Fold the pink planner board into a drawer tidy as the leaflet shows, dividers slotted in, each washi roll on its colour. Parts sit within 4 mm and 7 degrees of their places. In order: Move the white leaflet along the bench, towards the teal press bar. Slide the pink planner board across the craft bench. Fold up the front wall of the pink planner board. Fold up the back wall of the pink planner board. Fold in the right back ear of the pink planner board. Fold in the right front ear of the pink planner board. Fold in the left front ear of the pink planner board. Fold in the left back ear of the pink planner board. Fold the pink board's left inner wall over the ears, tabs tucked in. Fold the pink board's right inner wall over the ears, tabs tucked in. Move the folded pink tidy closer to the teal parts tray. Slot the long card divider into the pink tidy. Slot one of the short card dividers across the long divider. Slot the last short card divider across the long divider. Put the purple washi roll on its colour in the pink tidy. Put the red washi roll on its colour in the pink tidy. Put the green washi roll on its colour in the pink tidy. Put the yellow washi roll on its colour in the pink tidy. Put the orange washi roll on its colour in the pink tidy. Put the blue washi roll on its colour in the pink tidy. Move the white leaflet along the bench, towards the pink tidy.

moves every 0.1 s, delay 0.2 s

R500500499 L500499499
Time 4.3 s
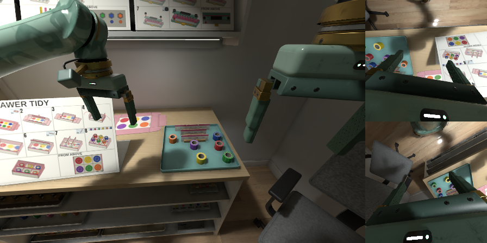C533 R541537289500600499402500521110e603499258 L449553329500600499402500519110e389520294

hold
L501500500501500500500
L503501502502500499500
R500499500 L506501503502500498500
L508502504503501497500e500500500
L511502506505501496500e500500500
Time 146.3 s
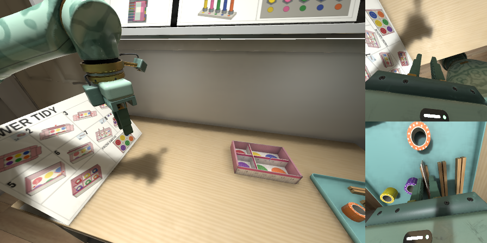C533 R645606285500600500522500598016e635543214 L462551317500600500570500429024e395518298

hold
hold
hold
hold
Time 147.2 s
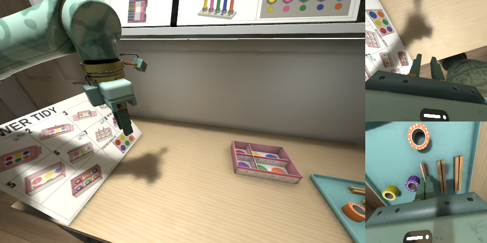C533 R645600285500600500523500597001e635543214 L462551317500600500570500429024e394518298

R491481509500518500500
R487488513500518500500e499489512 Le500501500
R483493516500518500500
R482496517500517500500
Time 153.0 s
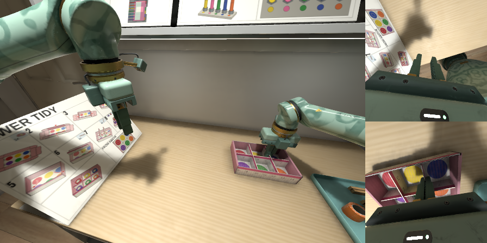C533 R589606341500600500598500479001e609542273 L462551317500600500570500429024e395518298

hold
R500497500
R500487500
R501475498
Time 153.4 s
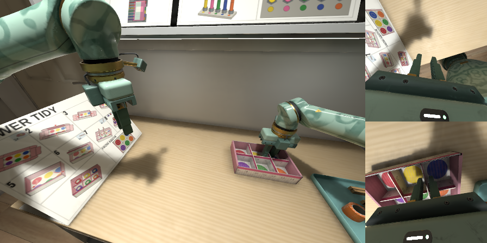C533 R589606341500600500598500479016e609542273 L462551317500600500570500429024e395518298

R507466491
R514464482500502500510
R525477470500509500500
R533493461499515500516
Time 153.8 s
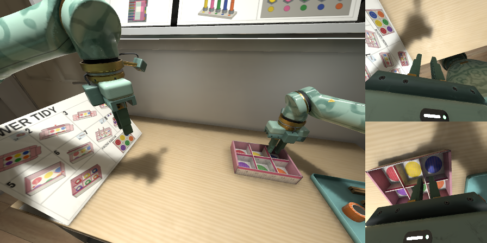C533 R591595339501600500598500479016e611537271 L462551317500600500570500429024e395518298

R536502458499518501500
R536503457500519501512
R536501457500520500500
R537500457499520500509
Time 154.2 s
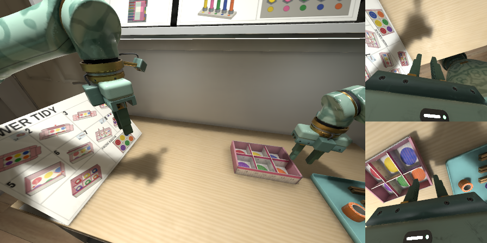C533 R604592323500600500591500458048e623535256 L462551317500600500570500429024e395518298

R537500457499519500500
R536500457499519500500
R536501457499519500500
R536502457499519500500
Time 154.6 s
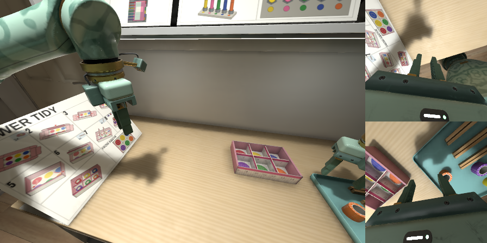C533 R618592307500600501577500437058e632538236 L462551317500600500570500429024e395518298

R535505459500518500500
R533507461500516500500
R529508465499509500500
R524507471499503499500
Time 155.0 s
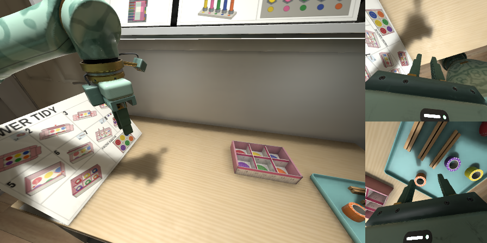C533 R633593290500600501557501418058e635542217 L462551317500600500570500429024e395518298

R520506476
R516504481
R509502489
R503501496
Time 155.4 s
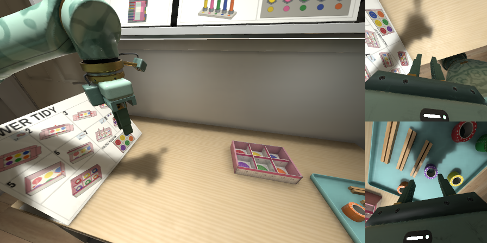C533 R645597276500600500550500413058e634546205 L462551317500600500570500429024e395518298

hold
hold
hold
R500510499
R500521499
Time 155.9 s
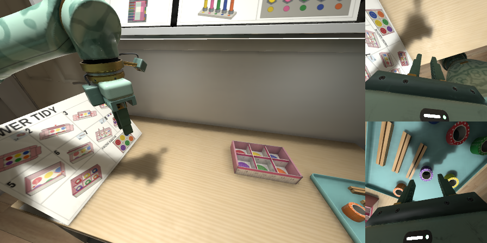C533 R646597274500600500550500413058e634547203 L462551317500600500570500429024e395518298

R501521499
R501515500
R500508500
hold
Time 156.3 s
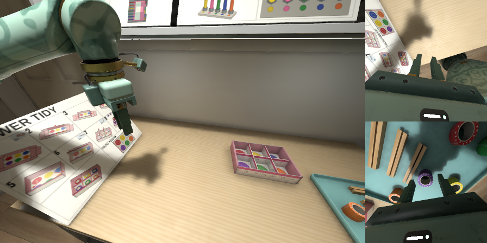C533 R647605274500600500550500413058e634547203 L462551317500600500570500429024e395518298

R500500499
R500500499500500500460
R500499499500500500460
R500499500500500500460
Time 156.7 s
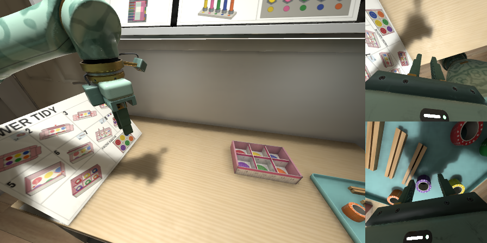C533 R647606274500600500550500413058e634547203 L462551317500600500570500429024e395518298

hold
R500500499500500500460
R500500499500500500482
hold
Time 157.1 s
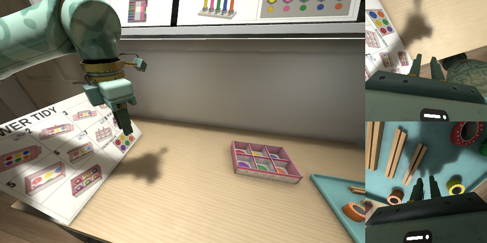C533 R647606274500600500550500413003e634547203 L462551317500600500570500429024e395518298

hold
R493482500500500500540
R484467501500500500540
R474475502500500500540
R468491503500500500524
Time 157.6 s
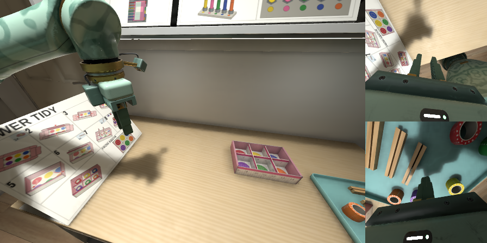C533 R646603274500600500550500413003e634547203 L462551317500600500570500429024e394518298

R470499503
R475500502
R485500501
hold
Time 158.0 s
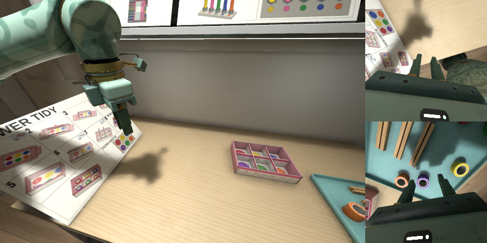C533 R634597275501600500550500413058e634546203 L462551317500600500570500429024e395518298

hold
hold
hold
R498505500500494500500
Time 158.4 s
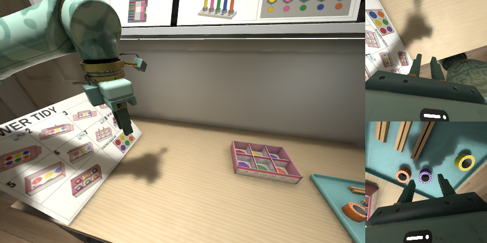C533 R630597275500600500550500413058e634546203 L462551317500600500570500429024e395518298

R497511500500488500500
R497513499500488500500
R497513499500491500500
R496513500500495500500
